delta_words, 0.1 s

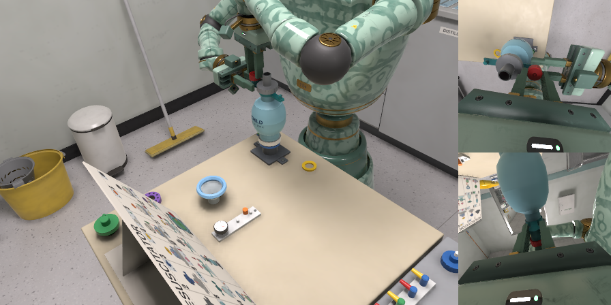R 21 506 900, 60 2 -80, 80 -1 60, 21. L 23 464 899, 1 100 0, -49 0 87, 29. Base. Camera 712, -6 63 77, 100 10 0

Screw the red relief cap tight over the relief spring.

R near 1 tipaway 0 close 21 L down 3 near 1 cw 26 close 29 B500500500
